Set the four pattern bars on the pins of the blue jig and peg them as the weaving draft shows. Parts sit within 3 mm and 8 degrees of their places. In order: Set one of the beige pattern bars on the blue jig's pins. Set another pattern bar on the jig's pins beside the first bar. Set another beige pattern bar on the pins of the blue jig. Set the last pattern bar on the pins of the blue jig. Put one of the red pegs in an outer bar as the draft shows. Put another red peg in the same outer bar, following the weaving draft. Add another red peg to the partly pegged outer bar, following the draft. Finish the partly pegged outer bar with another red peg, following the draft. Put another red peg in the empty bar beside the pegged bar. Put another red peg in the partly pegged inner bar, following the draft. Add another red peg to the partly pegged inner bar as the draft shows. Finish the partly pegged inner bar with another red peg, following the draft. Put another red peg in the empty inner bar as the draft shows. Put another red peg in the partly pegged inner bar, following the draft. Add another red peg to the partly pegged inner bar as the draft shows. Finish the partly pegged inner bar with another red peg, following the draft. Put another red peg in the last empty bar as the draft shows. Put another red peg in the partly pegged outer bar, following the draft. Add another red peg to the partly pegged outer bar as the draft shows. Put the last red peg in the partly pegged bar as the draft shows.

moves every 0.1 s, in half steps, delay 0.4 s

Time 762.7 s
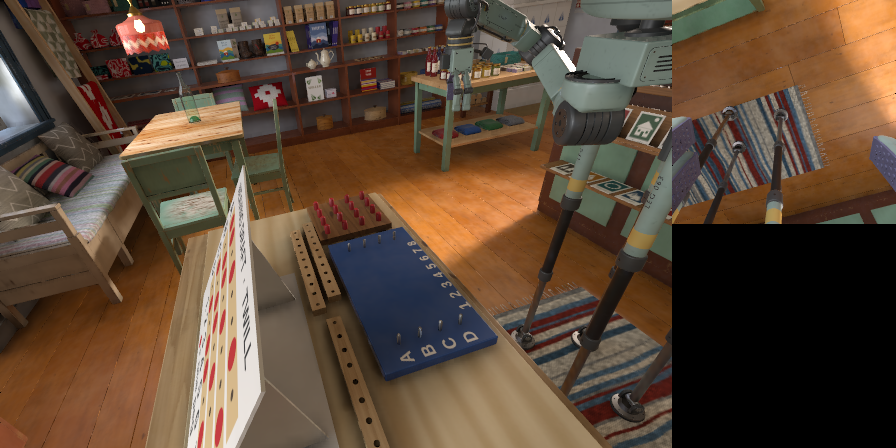C533 R578564491500600500506500600120e652538530

hold
B502502500
B508508500
B516516500
B523524500
B529531500
B533535500
B537538500
B539540500
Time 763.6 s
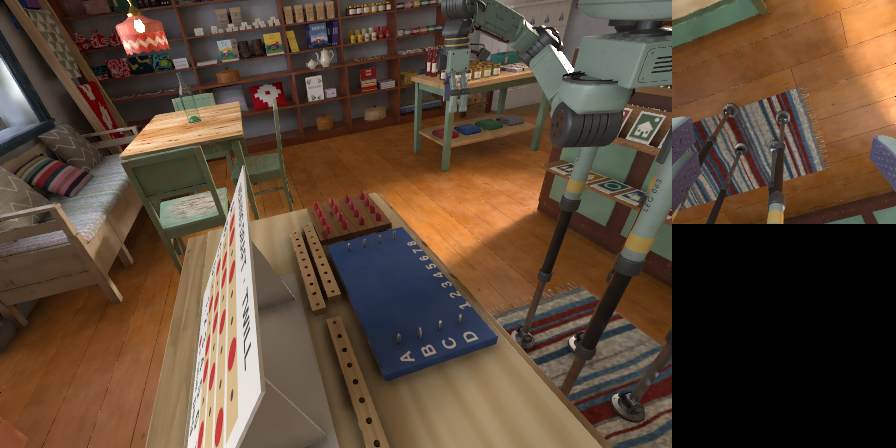C533 R574564487500600500506500600120e649539527

B538539500
B534536500
B530531500
B525526500
B518519500
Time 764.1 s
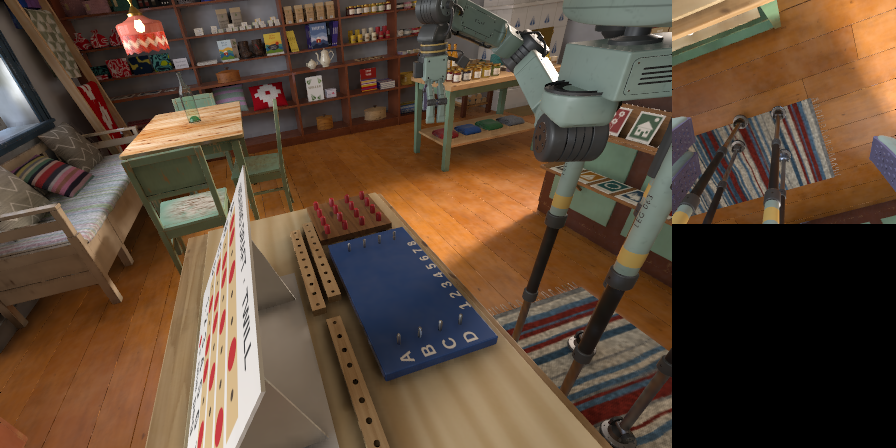C533 R554565469500600500506500600120e630538509

B510511500
hold
hold
hold
hold
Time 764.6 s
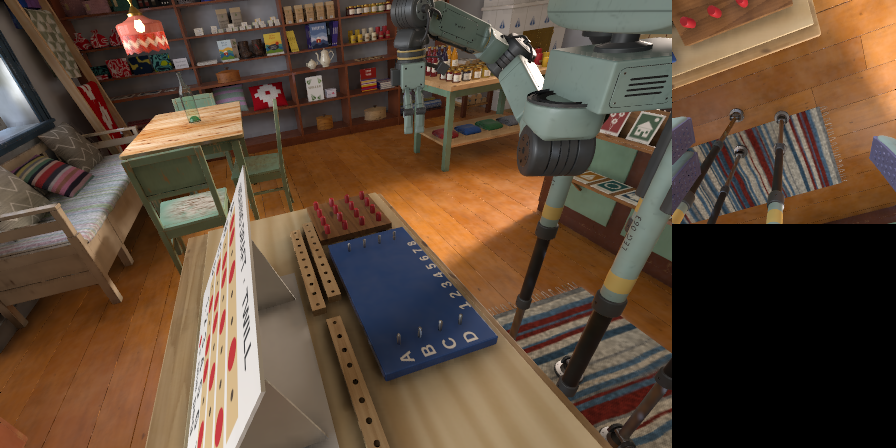C533 R539565455500600500506500600120e614538494

hold
hold
hold
R492496488498508501500
R484492472497518499500
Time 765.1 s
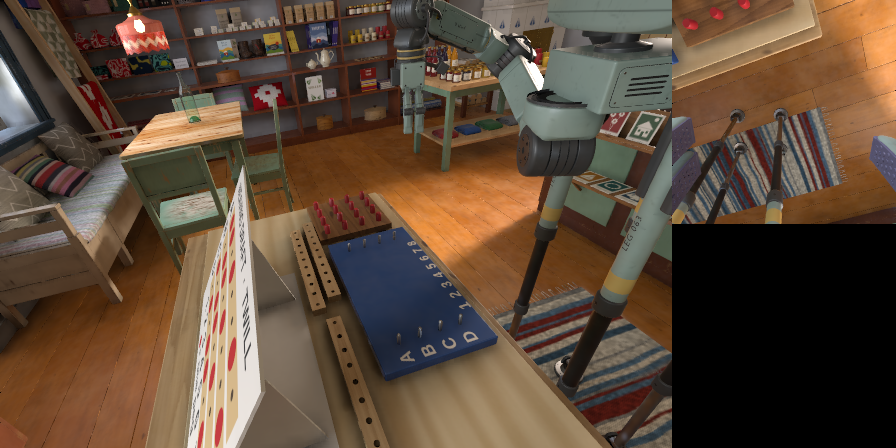C533 R539564455500600500506500600120e613538493

R474488458496526498500
R467486448494532499500e457472490
R465484444493536500500e443490498
R465484444493538500500e433506502
R465484444493538500500e435502496
R466484443493536500500e443494490
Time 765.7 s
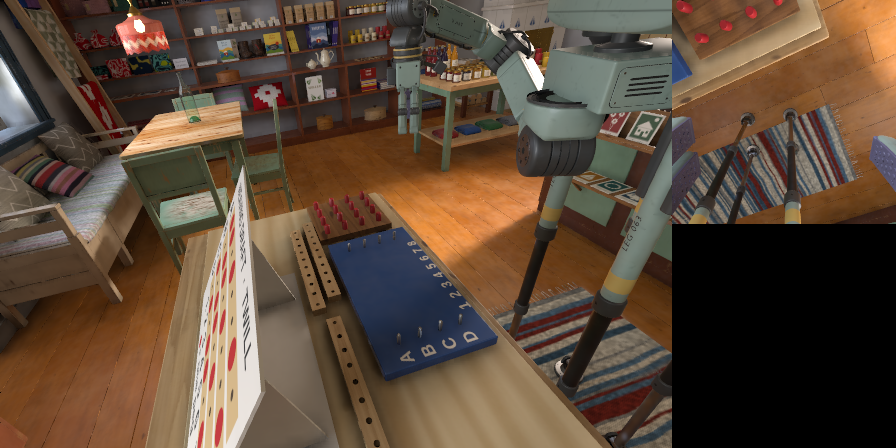C533 R536563450501600498517502599120e610534492

R465484441493536500500e448486487
R463484443493536500500e445492487
R463484443493538500500e452484482
R465484444493538500500e453486481
R466484443493536500500e450490480
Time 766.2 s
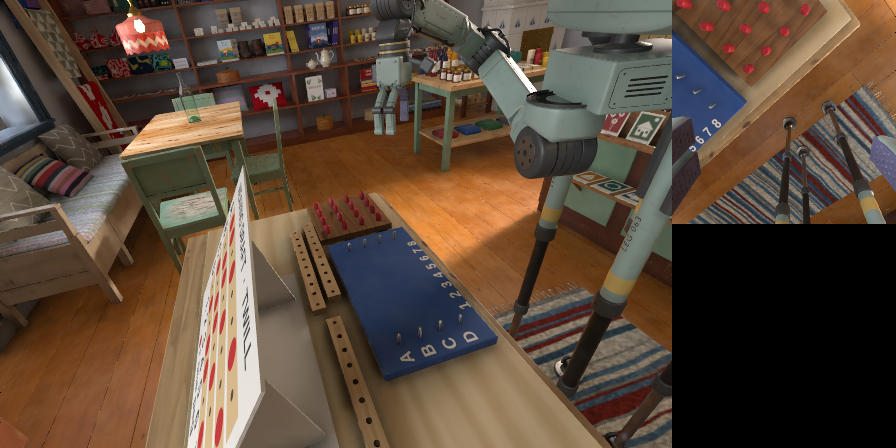C533 R527559435499600492549507587120e593532490

R463484443493536500500e455486477
R465486444493536500500e453490477
R465484444493538500500e442504479
R465484444493538500500e441506477
R463484443493536500500e445500472
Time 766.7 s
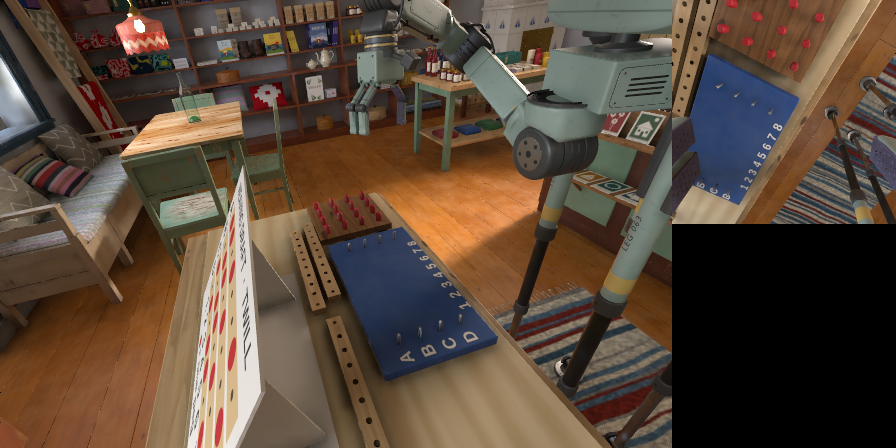C533 R517554420496599487576511564120e580528485

R465484441493536500500e450496469
R463484443493536500500e451498468
R465484444493536500500e453500467
R463484443493538500500e451500463
R463484443493538500500e453498459
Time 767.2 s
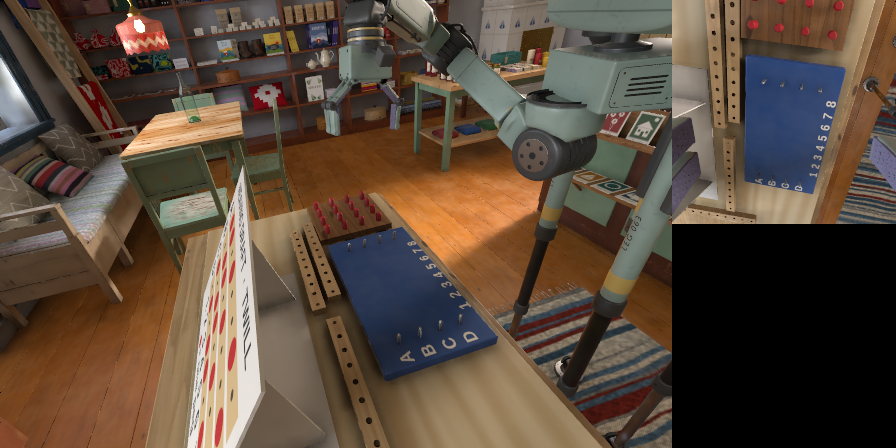C533 R507550405492598483593514534120e565527478

R465484444494536502500e455500458
R465484444494536502500e455500455
R463484443493538500500e456502453
R463484443493538500500e459500450
R465484444493536500500e460502448
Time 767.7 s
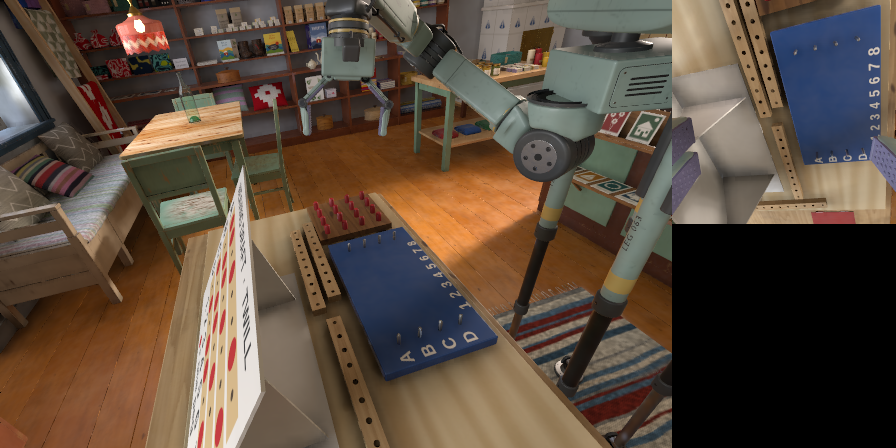C533 R497546389487597481599514500120e552526468

R465484444493536500500e461502447
R465484444493538500500e473490446
R463484443494538502500e478486442
R463482443494536502500e473496439
R465484444493536500500e475498438
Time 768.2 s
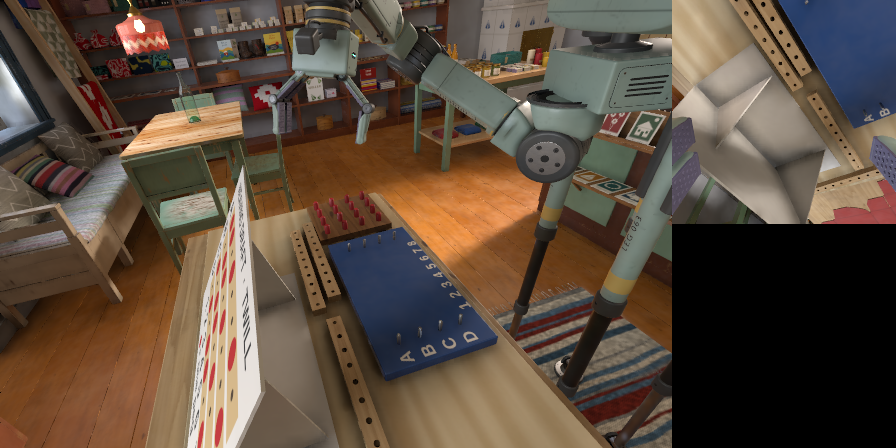C533 R488541374480596481593512466120e540526454

R465486444493536500500e483490436
R465484444494538502500e482496430
R466482443494538502500e482498427
R463484443493536500500e490492425
R465484444493536500500e499486423
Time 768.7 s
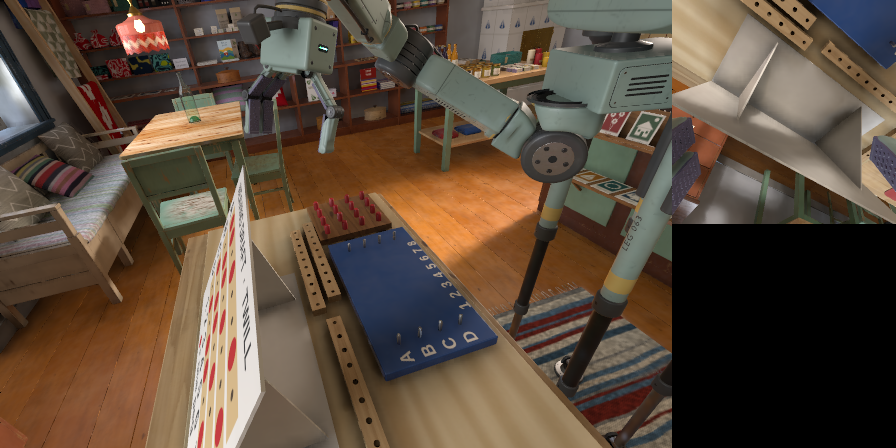C533 R479537361475595483578509438120e532524438

R465484444494536502500e503488418
R466484446494536502500
R471486454494530502500
R480490467497522502500
R489494483
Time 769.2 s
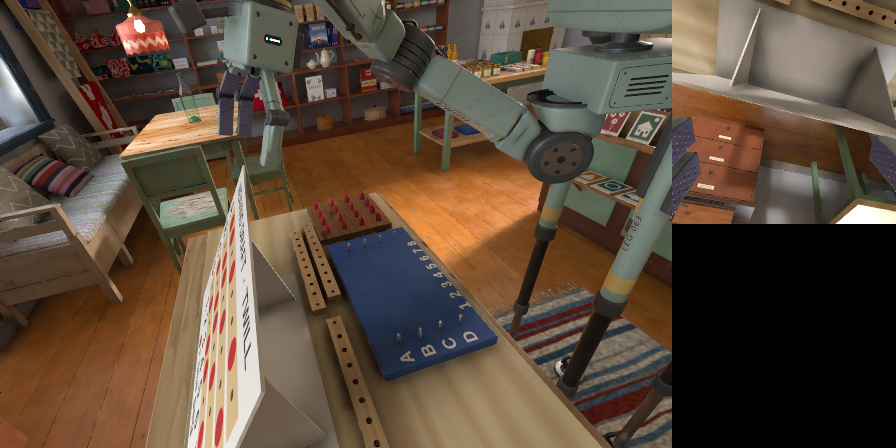C533 R468533344471595487549503413120e528522417

R497498495498504501500
R498500501498500501500
hold
R500500500500500500460
R506506491500500500460
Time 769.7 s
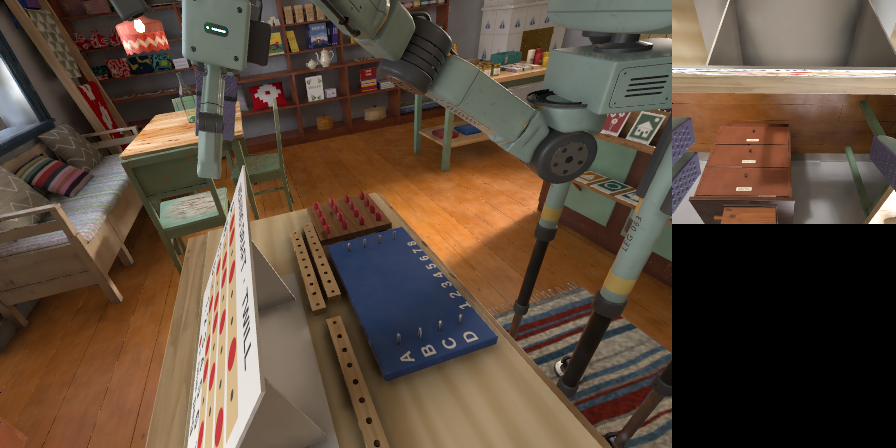C533 R462530334468594491528500404120e530520399

R517516479500500500460
R534530460500500500460
R549542445500500500460
R557548435500500500460
R561550430500500500460
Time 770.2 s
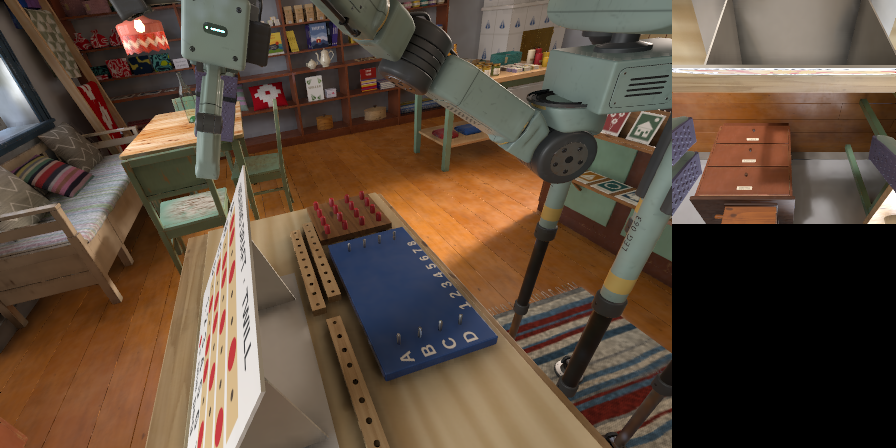C533 R463530333467594490528500404117e530520400

R561552430500500500460
R563552428499498498460
R563552428499498498467
R561552430
R559550431
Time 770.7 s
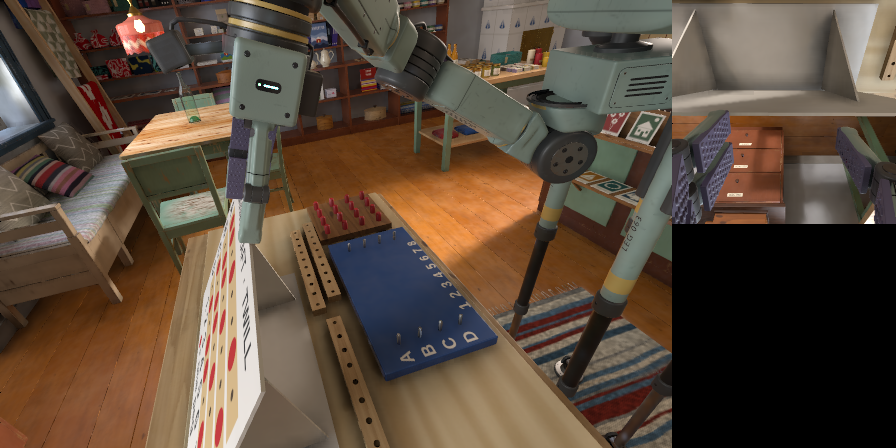C533 R475541319467594491527500404074e528523399

R560552428
R554558430
R550564427
R537568434501500497500
R528576435501500494500
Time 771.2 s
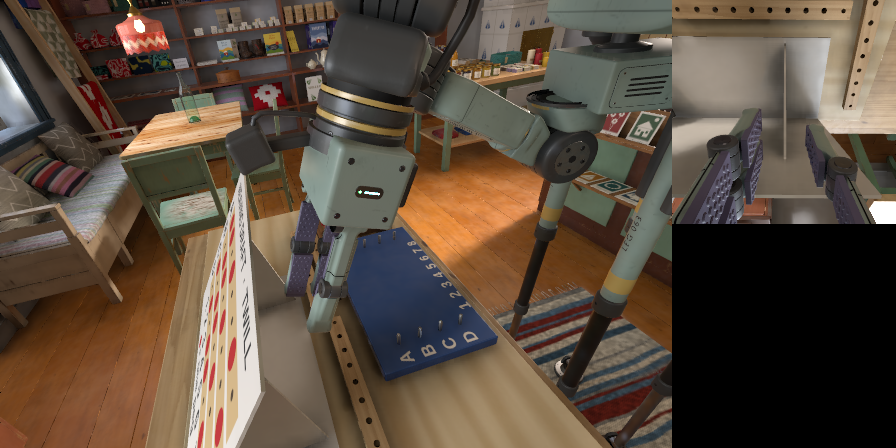C533 R491555300467594490528500404032e528527389

R513582438505498482500
R499584445510496472500
R484586455509496467500
R477588462507496471500
R475590471508496476500
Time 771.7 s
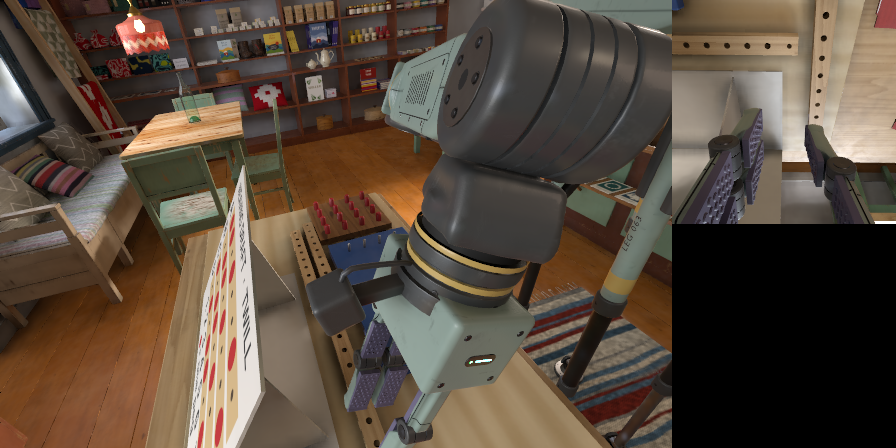C533 R502570283468594491528500404032e529534375

R480584477507496481500
R489564488
R495542496
R496518501498500501500
hold
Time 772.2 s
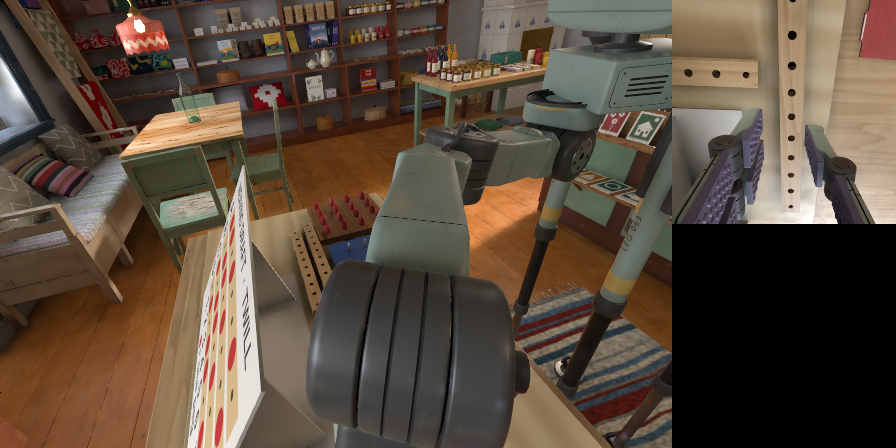C533 R499596270495600499531501405032e537551352

hold
hold
hold
hold
R502508499
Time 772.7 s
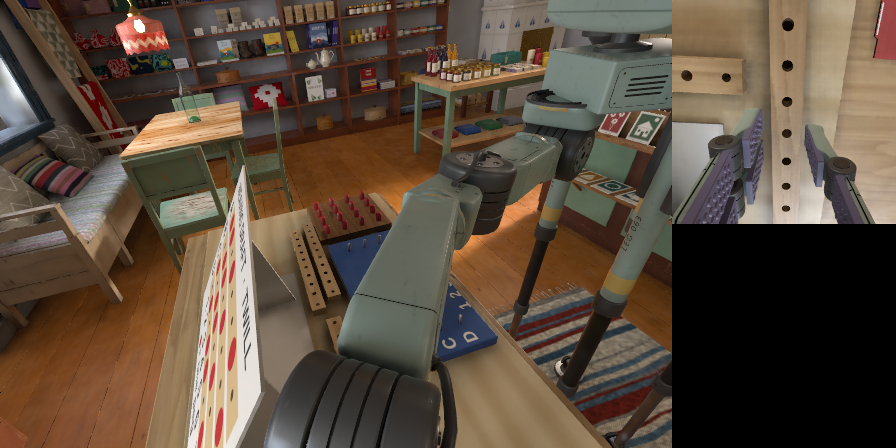C533 R498606268500600500532500405032e539557348

R503514498
R502518499
R502516499
R500512500
hold
hold
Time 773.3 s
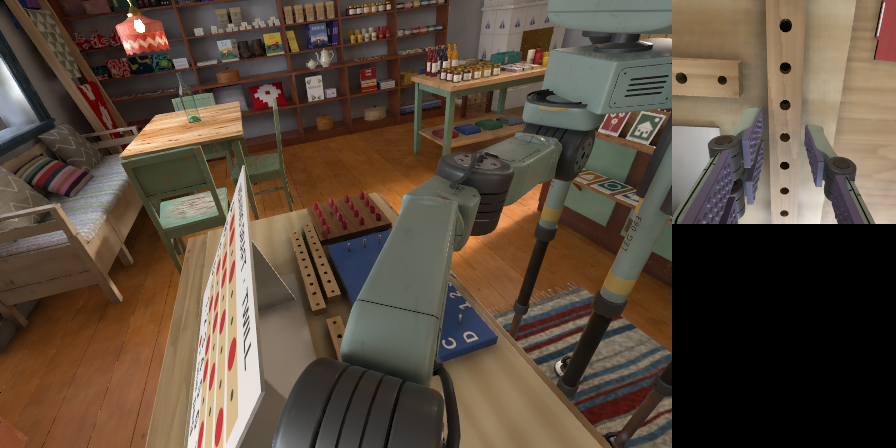C533 R498608268499600500532500405032e539557348

R500500500499500498481
hold
hold
hold
hold
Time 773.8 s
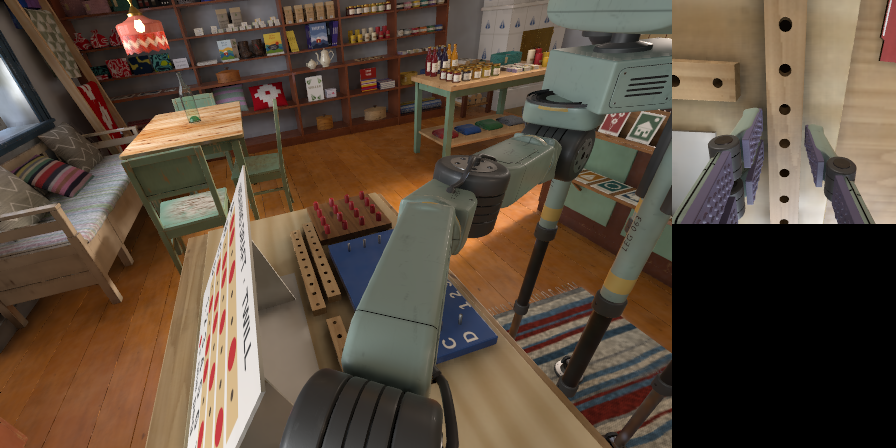C533 R498610268499600500532500405032e538558349

hold
R500496500
R500486500
R500470500
R500456500501496502500
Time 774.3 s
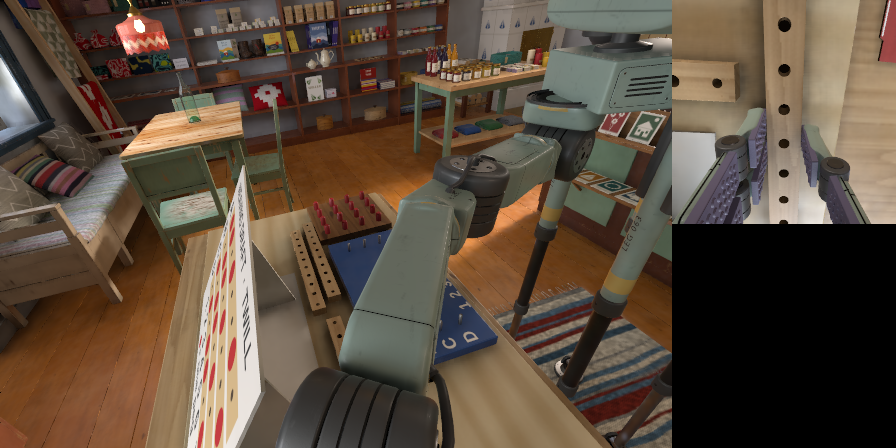C533 R498610268500600499532499405025e538558349

R501448502501492502500
R500448514500480500500
R501460533500470500500
R502472559500464500500
R503482580502464499500
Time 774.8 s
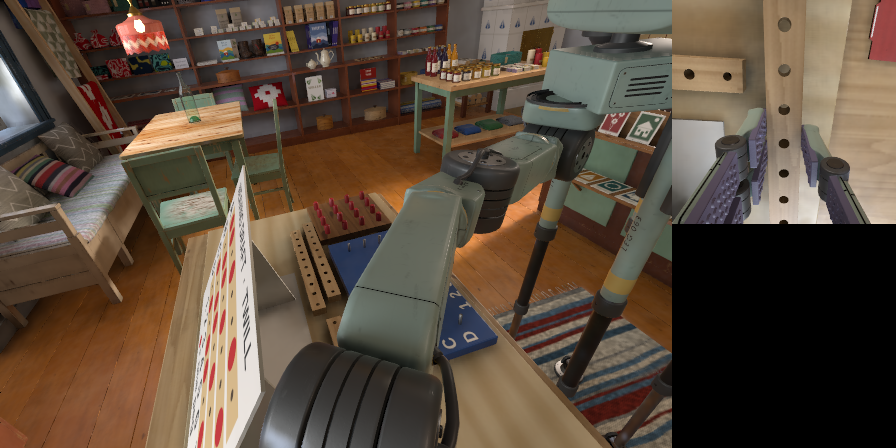C533 R498603268500600500534500406025e540556347

R502492588501464497500
R503498587501464497500
R503500590501464497500e455504598
R503498590502464499500
R503500587502464499500
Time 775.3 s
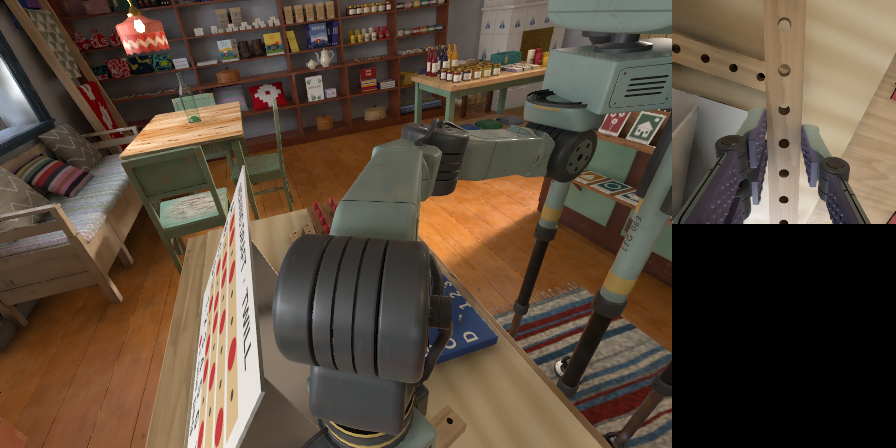C533 R499594282499600500559501419025e529550363

R503500587502464499500
R503500590501462497500
R503500587501464497500
R502500588502464499500
R503500587502464499500
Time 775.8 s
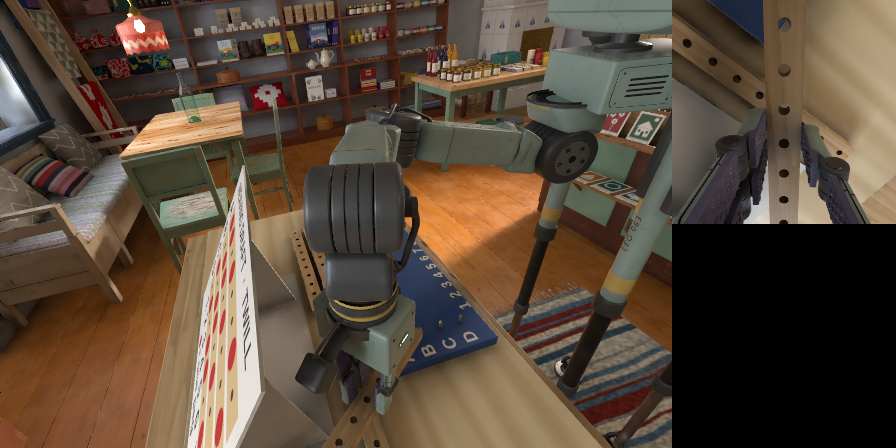C533 R500594305499600500582501443025e518549390

R503500587502462499500e506492583
R502502588502462499500e512484586
R502500585502464499500
R502500588501464497500
R504500591501466497500
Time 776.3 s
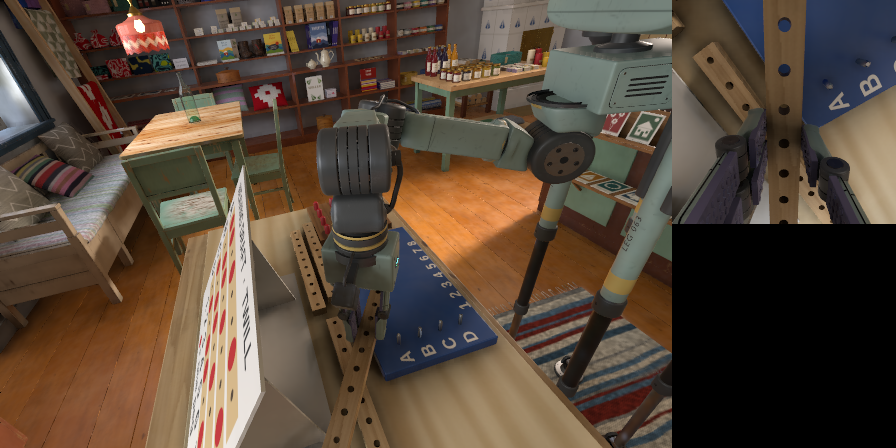C533 R501594328499600500597501474025e516550414

R502500593500468500500e533486588
R502504585500466500500e535486580
R503510575502466499500e529504567
R503516547502478499500e515516540
R500518524502488499500e507514522
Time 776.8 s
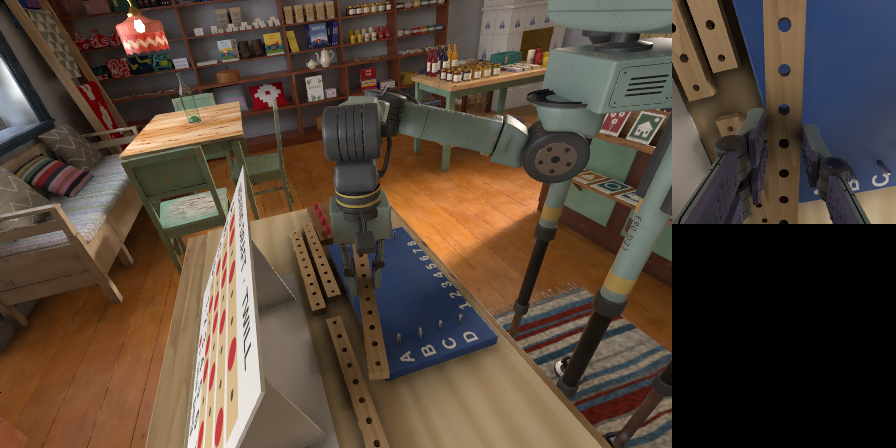C533 R502594352500600500600500507025e520550437

R500512507500494500500e502506506
R500504500500498500500
hold
hold
R500502500
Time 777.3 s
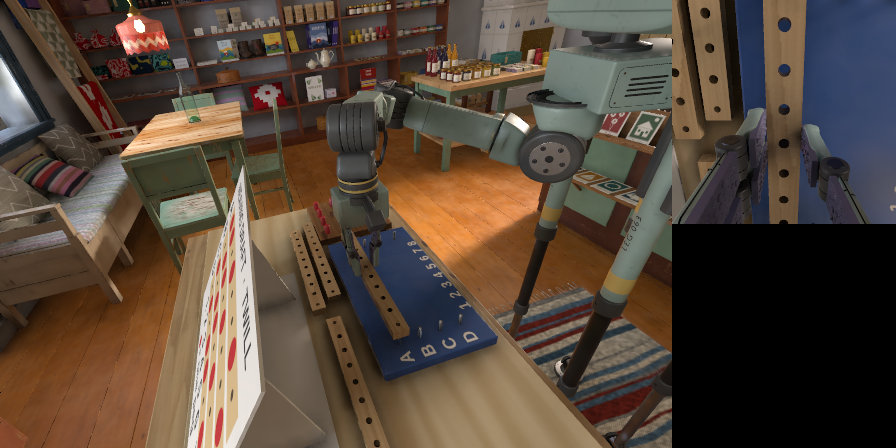C533 R502598366500600500596500528025e526551452

R502506499
R502508499
R500510500
R500510500
R500512500
R500512500
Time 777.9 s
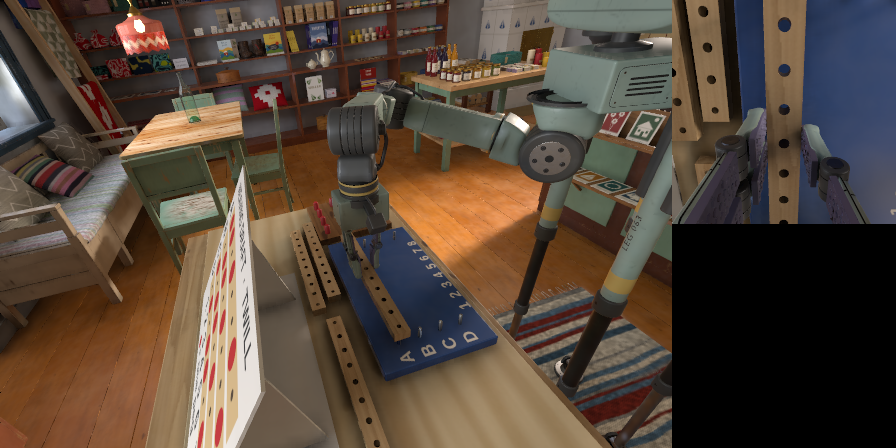C533 R502599366500600500596500528025e526551452

R500510500
R500510500
R500510500
R500510500
R500510500
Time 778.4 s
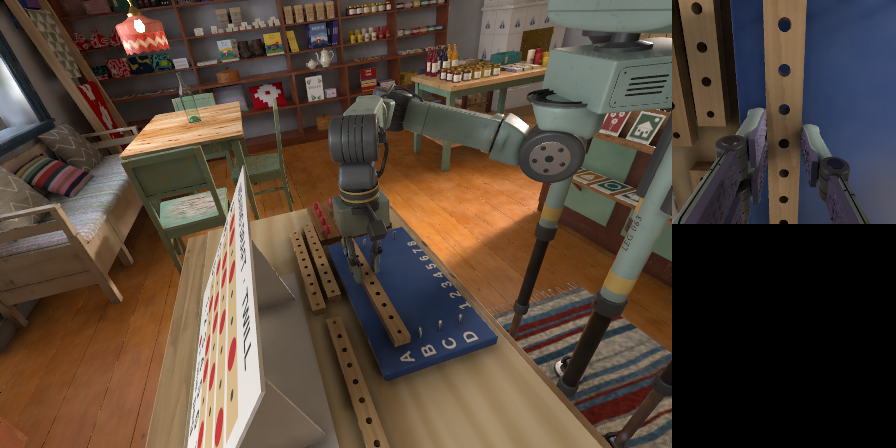C533 R502602366500600500596500528025e526552452

R500508500
hold
hold
R500500500500500500510
R500500500500500500505
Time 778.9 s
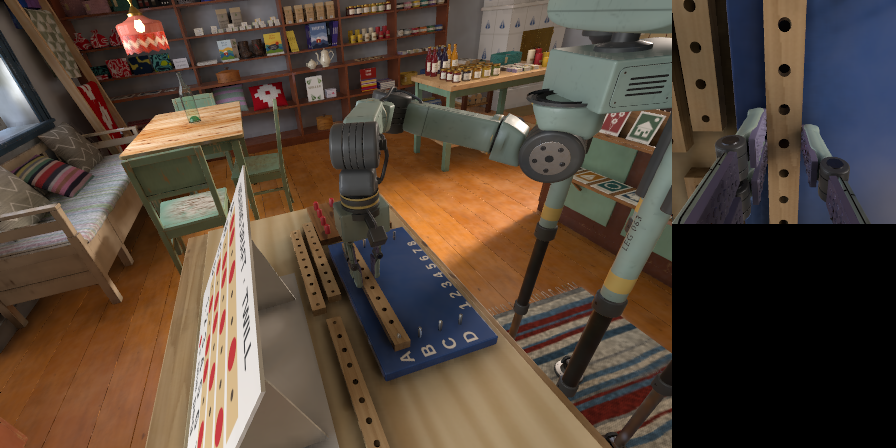C533 R502605366500600500596500528025e526554452

hold
hold
R500494500
R499480498
R498470482
R495468453
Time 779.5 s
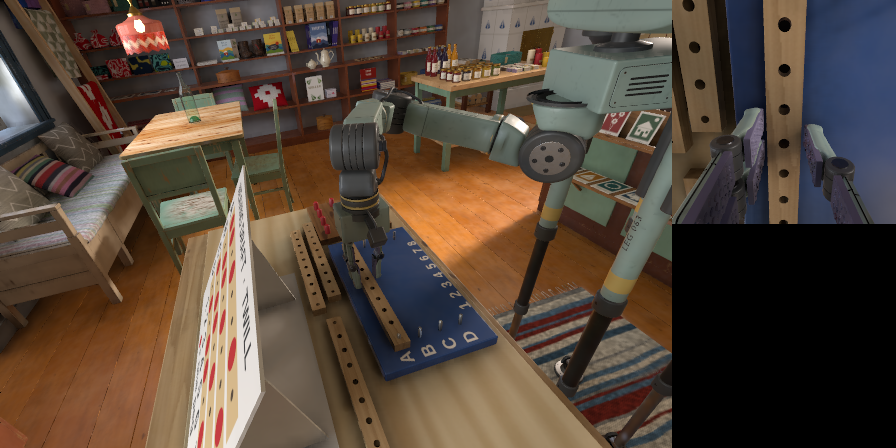C533 R502605366500600500596500528030e526554452

R492476424
R488488404
R486496394
R485498389
R486500391
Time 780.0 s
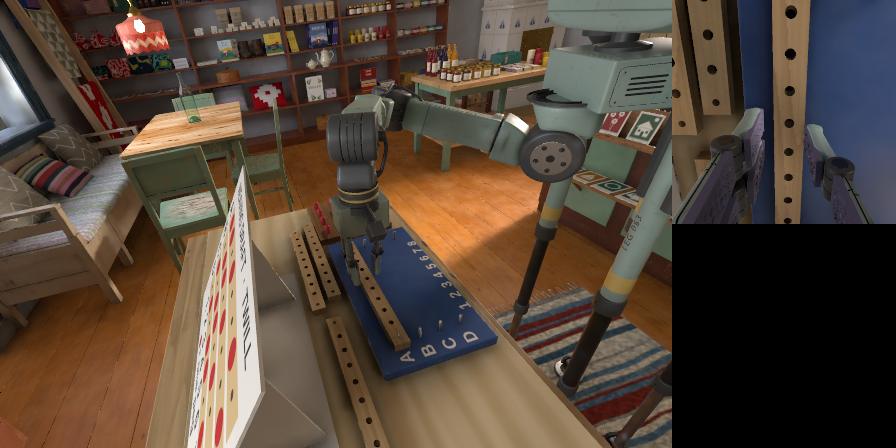C533 R502599361500600500596500528030e524551448

R488502390
R487510395
R486524405
R491536429498502501500
R495538465
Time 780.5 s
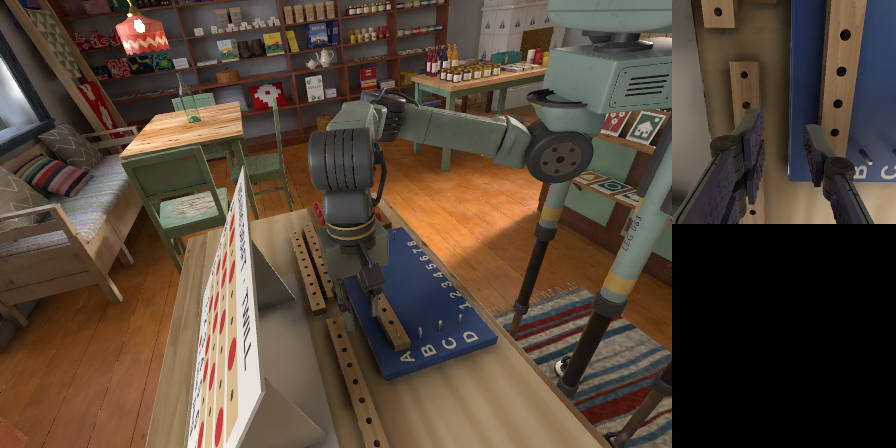C533 R498598337501600500596499528030e517549421

R498528489
R499514498
R500504500
hold
hold
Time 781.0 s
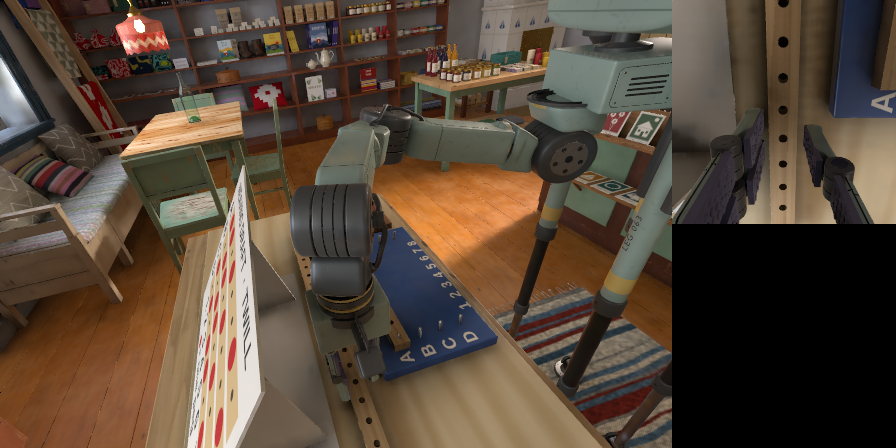C533 R496604313501600500596499527030e516552400

R500508500
R500516500
R501520502
R501516502
R500510500
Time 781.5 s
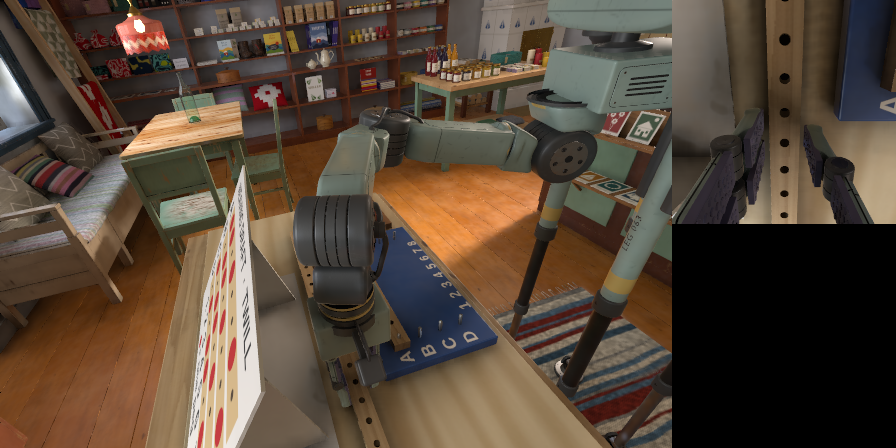C533 R495606313500600500596500527030e516553401

hold
hold
R500500500501500502482
hold
hold
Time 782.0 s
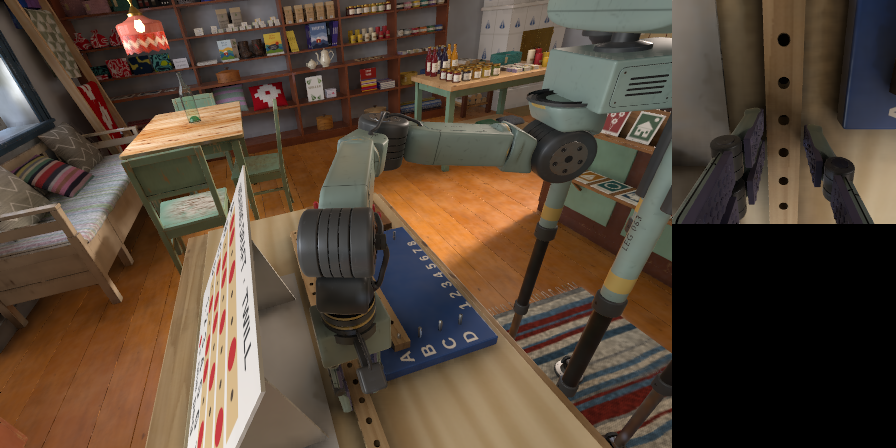C533 R496610313500600500596500527030e515554401

hold
hold
hold
R500498500
R500486500
